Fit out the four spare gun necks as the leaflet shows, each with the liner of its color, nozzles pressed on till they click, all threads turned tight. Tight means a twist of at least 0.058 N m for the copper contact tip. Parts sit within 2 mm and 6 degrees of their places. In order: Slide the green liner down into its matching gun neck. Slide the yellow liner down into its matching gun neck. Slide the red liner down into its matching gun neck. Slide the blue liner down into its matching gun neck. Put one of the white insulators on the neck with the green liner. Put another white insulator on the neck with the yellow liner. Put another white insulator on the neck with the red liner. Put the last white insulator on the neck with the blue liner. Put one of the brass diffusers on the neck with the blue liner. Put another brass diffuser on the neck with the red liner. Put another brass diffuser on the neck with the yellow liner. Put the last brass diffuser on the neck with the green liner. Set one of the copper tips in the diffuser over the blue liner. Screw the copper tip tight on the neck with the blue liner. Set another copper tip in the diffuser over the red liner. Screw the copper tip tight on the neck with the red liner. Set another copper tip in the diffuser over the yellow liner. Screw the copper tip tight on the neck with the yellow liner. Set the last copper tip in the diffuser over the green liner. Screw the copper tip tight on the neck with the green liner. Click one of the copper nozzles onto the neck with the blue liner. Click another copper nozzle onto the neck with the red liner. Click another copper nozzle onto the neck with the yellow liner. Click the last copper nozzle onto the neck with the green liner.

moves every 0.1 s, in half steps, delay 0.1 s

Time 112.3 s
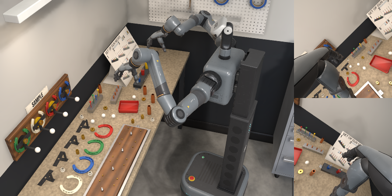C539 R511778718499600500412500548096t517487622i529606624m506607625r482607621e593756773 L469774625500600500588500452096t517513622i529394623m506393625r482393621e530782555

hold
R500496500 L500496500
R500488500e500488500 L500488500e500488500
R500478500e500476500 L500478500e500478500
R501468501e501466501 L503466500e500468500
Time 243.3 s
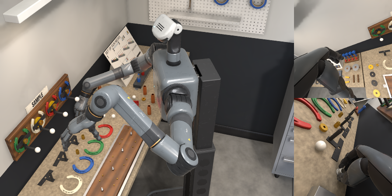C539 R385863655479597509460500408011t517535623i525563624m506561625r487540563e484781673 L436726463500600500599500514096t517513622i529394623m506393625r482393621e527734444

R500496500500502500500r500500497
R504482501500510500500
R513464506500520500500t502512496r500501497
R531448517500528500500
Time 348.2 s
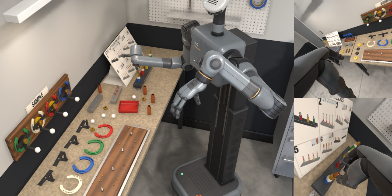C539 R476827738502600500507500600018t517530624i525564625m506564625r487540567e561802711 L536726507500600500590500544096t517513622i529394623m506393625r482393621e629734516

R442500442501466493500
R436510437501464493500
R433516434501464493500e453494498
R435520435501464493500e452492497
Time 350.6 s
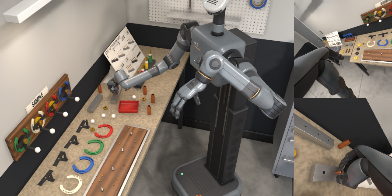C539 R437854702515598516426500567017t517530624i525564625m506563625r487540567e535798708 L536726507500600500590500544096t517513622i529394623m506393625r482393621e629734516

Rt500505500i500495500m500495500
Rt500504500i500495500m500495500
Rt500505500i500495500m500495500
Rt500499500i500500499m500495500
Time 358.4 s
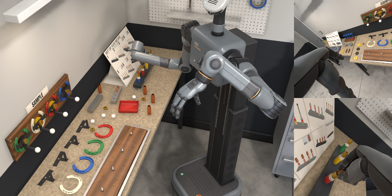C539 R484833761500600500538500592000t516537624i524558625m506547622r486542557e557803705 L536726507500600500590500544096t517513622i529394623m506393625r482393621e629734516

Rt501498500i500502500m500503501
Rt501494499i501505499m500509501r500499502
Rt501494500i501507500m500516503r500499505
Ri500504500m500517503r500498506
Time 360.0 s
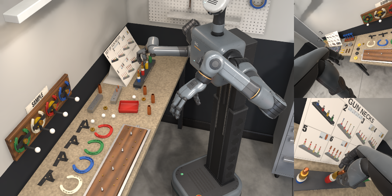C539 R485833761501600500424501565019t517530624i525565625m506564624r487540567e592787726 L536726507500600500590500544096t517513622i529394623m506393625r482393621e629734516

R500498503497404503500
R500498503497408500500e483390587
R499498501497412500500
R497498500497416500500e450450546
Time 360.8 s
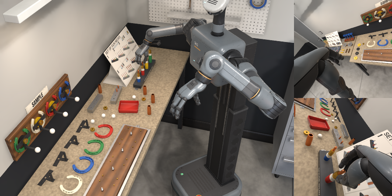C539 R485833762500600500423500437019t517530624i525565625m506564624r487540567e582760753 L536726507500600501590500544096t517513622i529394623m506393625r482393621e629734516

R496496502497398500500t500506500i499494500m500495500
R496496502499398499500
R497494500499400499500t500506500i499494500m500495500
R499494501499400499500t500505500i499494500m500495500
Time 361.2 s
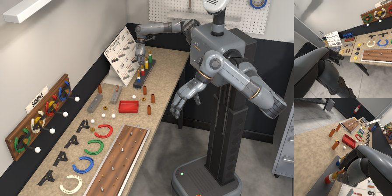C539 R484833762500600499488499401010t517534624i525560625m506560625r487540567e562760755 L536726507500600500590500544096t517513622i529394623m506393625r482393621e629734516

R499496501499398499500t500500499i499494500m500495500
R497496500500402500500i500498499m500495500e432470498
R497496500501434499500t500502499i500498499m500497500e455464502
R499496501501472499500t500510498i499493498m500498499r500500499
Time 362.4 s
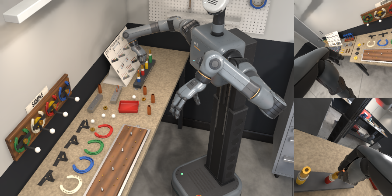C539 R484832762501600499568499427000t516538623i524556626m506552623r487540561e543754754 L536726507500600500590500544096t517513622i529394623m506393625r482393621e629734516

Rt503518493i499486494m500496498
Rt503514495i499488495m500498499r500501498
R501496499500516500500t503517494i499487495m500497499r500501499
R501496499500554500500t504520492i499486494r500501499
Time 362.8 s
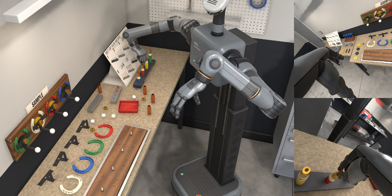C539 R484832762501600499568499427000t516538623i524555625m506552623r487541558e543754754 L536726507500600500590500544096t517513622i529394623m506393625r482393621e629734516

R501496499501586501500t504521492m500496498r500501499 L501500499
R503496497501600501500i499485494e569500514
R501496496500600500500
R501496496500600500500m500498499
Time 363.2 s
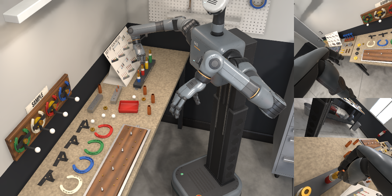C539 R484832762500600499519499402000t516539623i524555625m506551623r486542556e553755756 L536726507500600500590500544096t517513622i529394623m506393625r482393621e629734516

R501496496501600501500e596494504
R501496496501600501500
R500498494501600501500e595510484
R498498496501600501500e601550457
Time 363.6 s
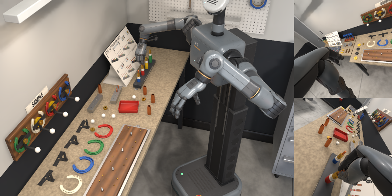C539 R485832762501600499447500415000t516539623i524555625m506551623r486542556e573754757 L536726507500600500590500544096t517513622i529394623m506393625r482393621e629734516

R497498497501600501500e590580436
R497498497501602501500e572574433
R496498499501602501500e553566432
R496496499503600500500
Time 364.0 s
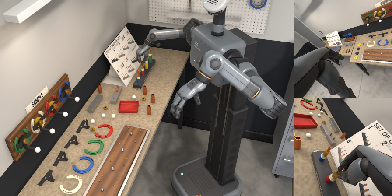C539 R485832762501600498403500476000t516539623i524555625m506551623r486542556e591767745 L537726507500600500590500544096t517513622i529394623m506393625r482393621e629734516

R494496500504600501500e506594411
R494496500504600501500
R496496502503602500500t506521491m500499500e461582418
R496496502504600498500
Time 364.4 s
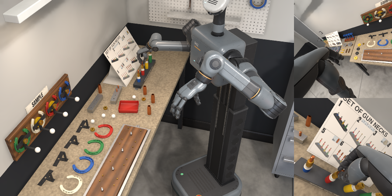C539 R485833761500600498413501549000t516539623i524555625m506551623r486542556e594786727 L537726507500600500590500544096t517513622i529394623m506393625r482393621e629734516

R496494502504600498500e434546462
R497494503504602498500e422536475
R499494504504602498500
R499494504503602497500
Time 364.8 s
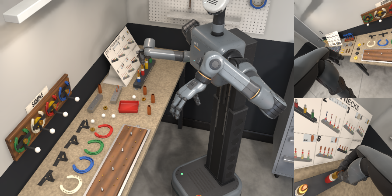C539 R485833761499600498470501595000t517538623i524555625m506551623r486542556e580797716 L536726506500600500590500544096t517513622i529394623m506393625r482393621e629734516

R497494503503592497500t503514496i499491497e398524470
R499494501503566497500t501502499i500499499m500501500
R502494504501534499500t500499500i500501500 L502498504
R501494501501498499500t500499500i500501500m500502500 L503498503
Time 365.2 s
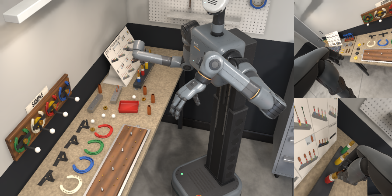C539 R484833761499600499534501594000t516537624i524555626m506551623r486542556e561802709 L536726506500600501590500544096t517513622i529394623m506393625r482393621e629734516

R501494501501462499500t501499499i500502500m500503500
R500498500501428499500t501500499i500503500m500503500
R501500499499406499500t501495499i501508499m500509500r500499503e600474539
R503500500499400499500t500494499m500510501r500498506
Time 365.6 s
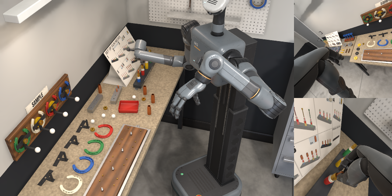C539 R484832762499600500511500599006t516533624i524557625m506554623r486542556e568801712 L536726507500600500590500544096t517513622i529394623m506393625r482393621e629734516

R501500501500398500500t500494500r500498506
R499500499500396500500t500499500r500499506e585438558
R500502497499396499500m500501501r500500504
R500502497497398500500r500500503
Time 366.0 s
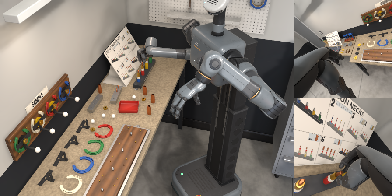C539 R485832762500600500440500580020t517528623i525564624m506563624r487540563e588791722 L536726507500600500590500544096t517513622i529394623m506393625r482393621e629734516

R499502499499400501500
R500502500499404501500r500500501
R501502499499410499500
R501502499499412499500e464402575
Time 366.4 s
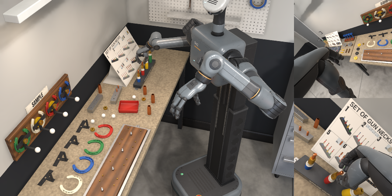C539 R485832762500600499402500518019t517529623i525564624m506564625r487540566e596771740 L536726507500600501590500544096t517513622i529394623m506393625r482393621e629734516

R501502501499414499500e453444549
R499500501497410500500e446502521
R497498500497404500500
R499498499497398500500
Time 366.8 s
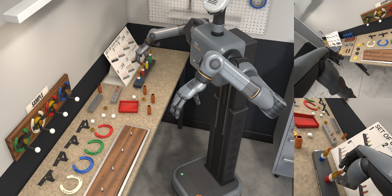C539 R485832762501600499411500455019t517529623i525564624m506564625r487540566e587759751 L536726507500600500590500544096t517513622i529394623m506393625r482393621e629734516

R497498500499396501500t500499501m500499500
R497500500497398500500t500504501i500496501m500495500
R500500500499398499500i500496500m500495500
R500498500500396497500t500506500i499494500m500494500
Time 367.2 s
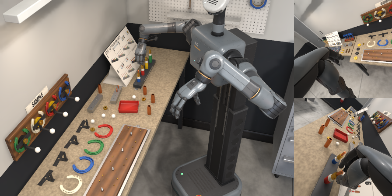C539 R484832762499600499465499406018t517529624i525564625m506562625r487540566e568761754 L536726507500600500590500544096t517513622i529394623m506393625r482393621e629734516

R500498500501396499500t500506500i499493500m500494500 L501500499
R500498500500398500500t500506500m500494500
R500498500499398499500t500502500i499493500m500495500e428468496
R501498501500426497500t500506497i500496498m500498498
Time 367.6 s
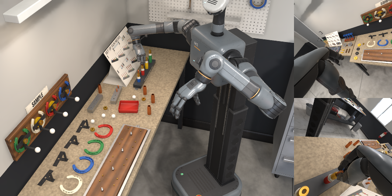C539 R484832762499600499540499408004t517535624i524557626m506554625r487540566e550759754 L536726507500600500590500544096t517513622i529394623m506393625r482393621e629734516

R501498501501466499500t501515495i499492496m500496497r500500498
R501500501t502521491i499488494m500494495r500500497
Rt502515495i499491496m500497498r500500497
Rt504516494i499490496m500498499r500500497
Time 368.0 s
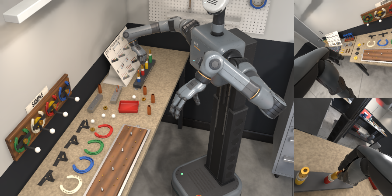C539 R484832762500600499568500427000t515538623i524556625m506549622r487540565e544755754 L536726507500600500590500544096t517513622i529394623m506393625r482393621e629734516

R501496499501526499500t505517493i499488495m500498499r500500497e507496504
R501498499501566499500t505518493i499487495m500497499r500500497
R503498500500592500500r500500497
R504498498500600500500e573502512
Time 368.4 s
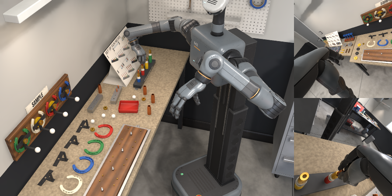C539 R484832762501600500550499413000t515539623i524557625m506548621r487540561e546755755 L536726507500600500590500544096t517513622i529394623m506393625r482393621e629734516

R504498498500602500500r500501498
R503498497500602500500
R503498497501602501500e598496499
R501500496501602501500t506519493r500501498
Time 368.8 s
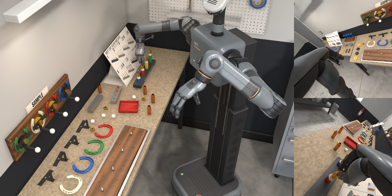C539 R484832762501600499477499403000t515538623i524556625m506548621r487541558e564756756 L536726507500600500590500544096t517513622i529394623m506393625r482393621e629734516

R501500496501600501500e598510481
R501500496501600501500e597552456
R500500497501602501500e587584431
R500500497501602501500e570580426
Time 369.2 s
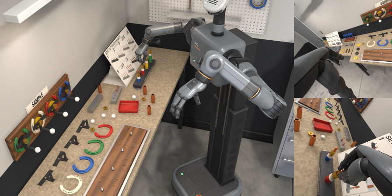C539 R485832763501600499416500445000t515539623i524557625m506548621r487542556e584760752 L536726507500600500590500544096t517513622i529394623m506393625r482393621e629734516

R497500497501602501500
R497498497501602501500e524584417
R496498499503602503500
R496498499503602503500
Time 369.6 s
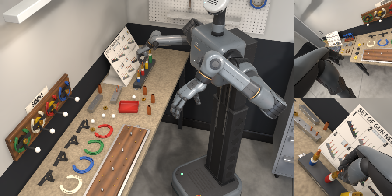C539 R485832762501600498402501518000t516539623i524557625m506548621r487542556e595777735 L537726507500600500590500544096t517513622i529394623m506393625r482393621e629734516

R497498500503602500500e455574421
R496498499501602499500e447550457
R496498502503602500500e432542471
R497498503503602500500
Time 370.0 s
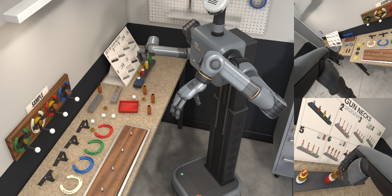C539 R485832761500600498441501581000t516538623i524557625m506547621r487542556e587793719 L536726506500600500590500544096t517513622i529394623m506393625r482393621e629734516

R497496503503602500500
R496496502503602497500t505518493r500501500e391530463
R496496502503584497500t503509497i499494498m500499499
R497496503501560499500t500499500i500500499m500501500r500499500
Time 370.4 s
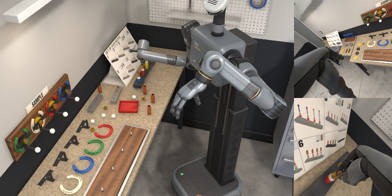C539 R485832761499600499513501599000t516538623i524556625m506547621r486542556e567802711 L536726506500600500590500544096t517513622i529394623m506393625r482393621e629734516

R500496503501524499500i500501500r500499500
R500496503501488499500t501499500i500502500m500502500
R499498501500452500500t501499499i500502500m500503500
R499498501500420500500t501498500i500504500m500505501e587484533
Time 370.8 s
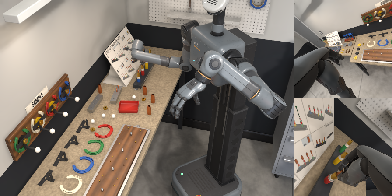C539 R485832762500600499533501594001t515535624i524558625m506548621r487542556e561802709 L536726507500600500590500544096t517513622i529394623m506393625r482393621e629734516

R500498503500404500500t501493500i501506500m500515503r500499504
R500500503499398501500m500518503r500499505
R500502500499398501500t500496500m500511502r500499505e596448552
R499500499499398501500t501500500m500503501r500499506
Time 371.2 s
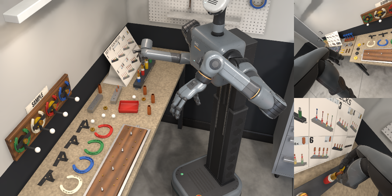C539 R485832762500600499468501595017t517530623i525563625m506561623r487541560e580797716 L536726507500600500590500544096t517513622i529394623m506393625r482393621e629734516

R499500499499398501500t500501500m500499501
R500500500499398501500r500500504
R501500499499400501500
R500500500499404501500
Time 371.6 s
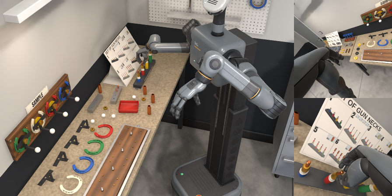C539 R485832762500600499412501547019t517529623i525564625m506564625r487540566e594781731 L536726507500600501590500544096t517513622i529394623m506393625r482393621e629734516

R500500500497408500500
R500500500497410500500e460408571
R499500501497410500500e448466539
R499498501497406500500e437516516
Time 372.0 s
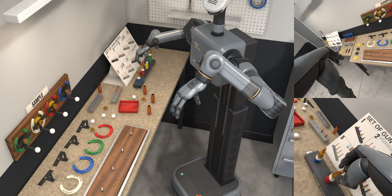C539 R485832762500600499402500479018t517529623i525564625m506564625r487540567e591759749 L536726507500600500590500544096t517513622i529394623m506393625r482393621e629734516

R499496499497400500500
R499496499497398500500
R497496500497398500500t500503500i500496500m500497500
R497498500497396500500t500505500i499494500m500495500
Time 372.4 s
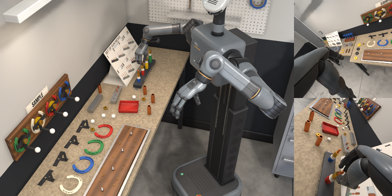C539 R485832762500600499440499420018t517529623i525564625m506564625r487540567e576761753 L536726507500600500590500544096t517513622i529394623m506393625r482393621e629734516

R499498501500398500500i499494500m500495500
R499498501500398500500t500504500i499494500m500495500
R500498500499398499500t500504500i499494500m500495500
R499496499499398499500t500504500i499494500m500495500e423478495
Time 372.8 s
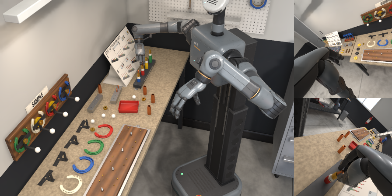C539 R484832762499600499513499401007t517534623i524558625m506558625r487540567e556760754 L536726507500600500590500544096t517513622i529394623m506393625r482393621e629734516

R497498500501408499500t500499500i500499499m500494500e438464500
R499498501501446499500t500506498i500495498m500498499
R499498501499480499500t501514495i499491496m500496497r500500497
Rt502518494i499488496m500495496
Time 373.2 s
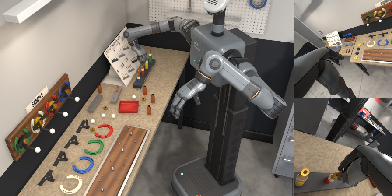C539 R484832762500600499567499426003t517535624i524556625m506552625r487540567e544755754 L536726507500600500590500544096t517513622i529394623m506393625r482393621e629734516

Rt502514495i499490496m500497498r500500497
R501498499503510500500i499489496r500500497
R501498499503546500500i499488496r500500497
R501498499500582500500r500500497
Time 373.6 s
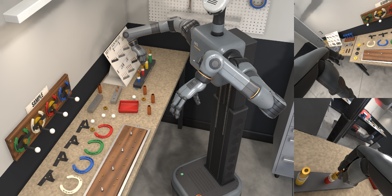C539 R484832762501600499566499425000t516538623i524556625m506551623r487540563e544756754 L536726507500600500590500544096t517513622i529394623m506393625r482393621e629734516

R501498499500598500500e567502509
R501498499501600501500t504515495i499488495m500498499r500501497
R501500499501600501500t504518494i499488495m500497499
R501500499500600500500t505520492i499487494m500496498r500501498e592498503
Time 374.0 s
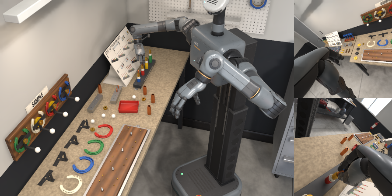C539 R485832762501600499504499400000t515537623i524555625m506550622r487541559e557757756 L536726507500600500590500544096t517513622i529394623m506393625r482393621e629734516

R500500497500600500500r500501498
R500500497501600501500
R500500497501598501500t505519493r500501499e595534467
R499500499501598501500e589568443
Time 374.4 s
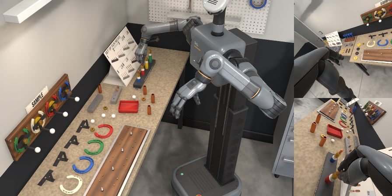C539 R485832762501600499434500425000t515538623i524555625m506550622r487542557e577756755 L536726507500600500590500544096t517513622i529394623m506393625r482393621e629734516

R499500499503600500500e574560443
R497500497503598500500
R496500499501598501500e538566434
R496500502500600503500
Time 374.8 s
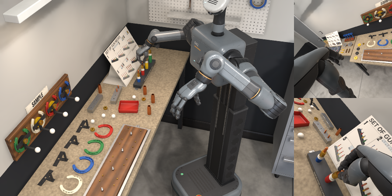C539 R485832762501600499401501489000t515538623i524555625m506549622r486543556e593767744 L537726506500600500590500544096t517513622i529394623m506393625r482393621e629734516

R496498502501602501500t506519492i499486494m500498499
R497498500503602500500
R496498502501602499500e448576429
R497498503501600499500
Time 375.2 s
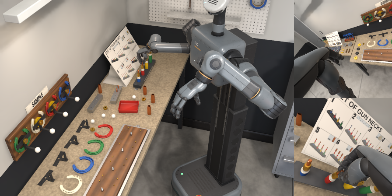C539 R485832761499600499420500560000t516538623i524555625m506549622r486543556e593788724 L537726506500600500590500544096t517513622i529394623m506393625r482393621e629734516

R497498503501600499500e420548460
R497498503501602499500m500499500
R497496503503602497500e395534467
R497496503501596496500t504515495i499489496m500499500
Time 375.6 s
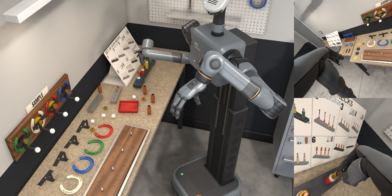C539 R485833761498600499483501599000t516538623i524554625m506549622r486543556e577799714 L536726506500600500590500544096t517513622i529394623m506393625r482393621e629734516

R499496501500574497500t501505499i500496499m500500499
R500496503500546497500t500499500i500501500
R500496503500508497500t500499500i500501500m500501500
R501496501500474497500t501499499i500502499m500502500
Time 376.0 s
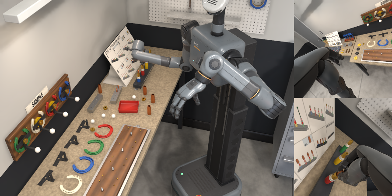C539 R484833761499600499537501593000t515536623i524555625m506549622r486543556e559803708 L536726507500600500590500544096t517513622i529394623m506393625r482393621e629734516

R501498501499438499500t501499499i500502499m500503500e566488528
R499500501499412499500t501495500i501507500m500509501r500499502
R500502500499400499500t501493500i501508500m500514502r500499505
R501502499499398499500t501493500m500512502r500498506e600454550
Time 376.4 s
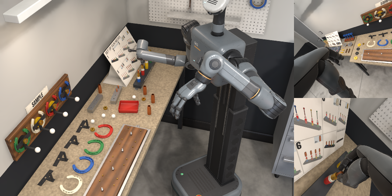C539 R484832762499600500498500600007t516533623i525559624m506553622r486542557e572800713 L536726507500600500590500544096t517513622i529394623m506393625r482393621e629734516

R501502499499398499500t500499500i500502500m500506501r500498506
R501504499499396499500m500501501r500499505
R500504500497398500500
R500504500497398500500r500500502e543402590
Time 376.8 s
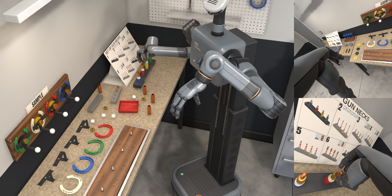C539 R485832762500600500430500571020t517528623i525564625m506564624r487540564e590789724 L536726507500600500590500544096t517513622i529394623m506393625r482393621e629734516

R501502499497400500500
R503502500497404500500
R501504501499410499500e468398579
R501504501499412499500e453438555
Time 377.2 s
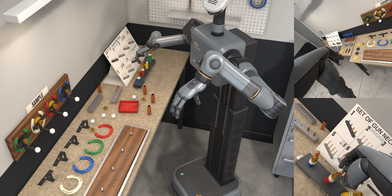C539 R485832762500600499400500505019t516529623i525564625m506564625r487540566e595766744 L536726507500600500590500544096t517513622i529394623m506393625r482393621e629734516

R499500501499408499500e445496525
R500498500497402500500
R499496499496398499500
R497496500496398499500
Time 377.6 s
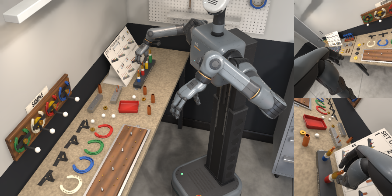C539 R485832762500600500419500441019t516529623i525564625m506564625r487540566e584761752 L536726507500600500590500544096t517513622i529394623m506393625r482393621e629734516

R497498500496398499500t500504500i500495500m500495500
R500498500499396499500
R500496500499396499500i500495500m500495500
R499496499499398499500t500503500i500495500m500495500
